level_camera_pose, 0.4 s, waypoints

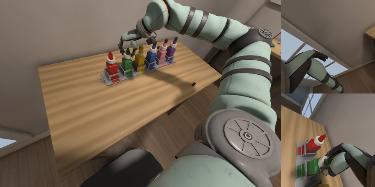R -13 285 404, 0 100 1, -96 0 27, 29, tips 12 18 104, 18 60 105, 3 60 106. L -487 121 -45, 0 100 0, 77 0 -64, 81, tips 13 10 103, 18 -89 104, 3 -90 105. Base. Camera 406, 14 83 55, 99 -17 0
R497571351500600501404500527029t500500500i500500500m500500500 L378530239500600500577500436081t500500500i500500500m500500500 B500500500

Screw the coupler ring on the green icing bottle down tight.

R497571351500600500408500539014t503519495i499488497m500493498
